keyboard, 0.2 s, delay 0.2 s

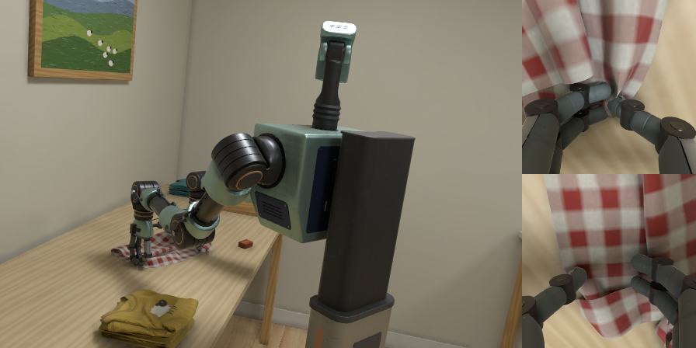R -170 618 1677, 1 100 0, -77 0 64, 41, tips 0 -30 146, 12 29 147, -12 29 147. L -318 632 1498, 0 100 0, 71 0 -70, 0, tips 0 7 143, 12 -6 144, -12 -7 144. Base. Camera 646, 2 19 98, 99 -12 0

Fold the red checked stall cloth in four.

R> d3 f1 w4
